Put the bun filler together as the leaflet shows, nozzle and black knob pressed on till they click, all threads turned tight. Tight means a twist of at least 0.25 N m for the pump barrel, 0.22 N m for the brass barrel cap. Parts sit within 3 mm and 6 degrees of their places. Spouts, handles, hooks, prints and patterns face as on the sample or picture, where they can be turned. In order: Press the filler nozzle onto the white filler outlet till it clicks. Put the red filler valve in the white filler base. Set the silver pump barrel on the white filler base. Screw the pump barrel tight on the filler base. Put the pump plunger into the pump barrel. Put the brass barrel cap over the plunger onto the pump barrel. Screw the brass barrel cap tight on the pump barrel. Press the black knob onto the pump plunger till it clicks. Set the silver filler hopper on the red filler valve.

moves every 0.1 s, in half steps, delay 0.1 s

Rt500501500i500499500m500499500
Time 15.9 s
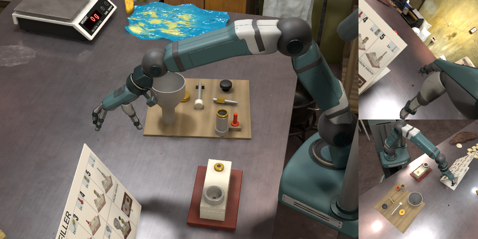C541 R453779567500600500400500500096t515488623i521606624m504606625e568707570

R505494506t500512501i500488501m500488500
R513486515500502500500t500511501i500487501
R526480533498506501500t500514501i500487501m500488500
R543482553500510503500t500513500i500488500m500488500
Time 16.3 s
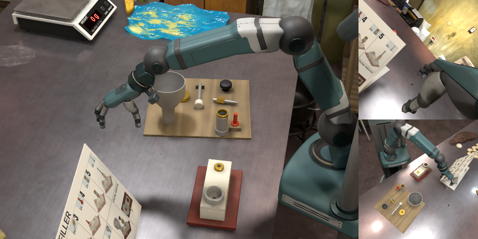C541 R454777569500600500400500502082t515498624i521594625m504596625e569707571

R556486571500514503500t500512500i500489500m500488500
R563490578500516503500t500512500i500490500m500488500
R564494582500518503500t500501500i500499500m500497500
R565496584501518502500t501512499i500493499m500497499
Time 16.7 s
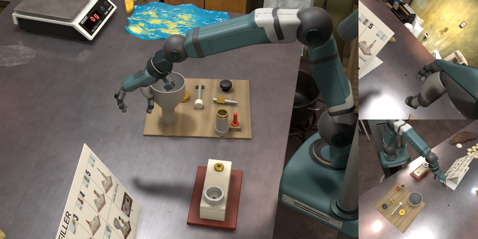C541 R466775584497600500401497512054t515512624i521581626m504582625e580702573

R566498585501518502500t500503500i500495500m500495500
R566500585503520503500t500503500m500495500
R566500585503520503500t500499500i500499500m500499500
R568500587501522502500t501516497i500490498m500496499
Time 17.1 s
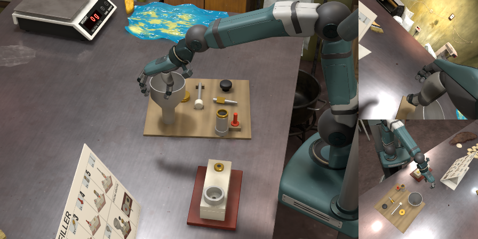C541 R480774601495600501404494526045t515517624i521576626m504578625e592699574

R568500587501522502500t500501500i500499500m500499500
R565500587503522503500t500510498i500494499m500495499
R568500587503524503500t499492501i500506501m500500501
R568500587501524502500
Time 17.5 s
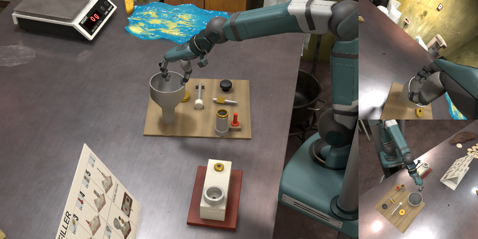C541 R494774618492600503410492542034t516524623i521571625m504575625e601697573

R564498582501522502500
R558500576503520500500m500501500
R548500564503518500500
R534500545501512502500
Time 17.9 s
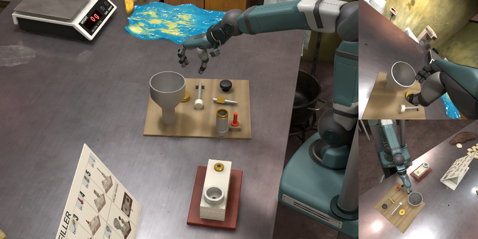C541 R506774634492600505418490556044t515517624i521576625m504576625e606697572

R519500525501506502500
R510500512
hold
R500500503500500500500
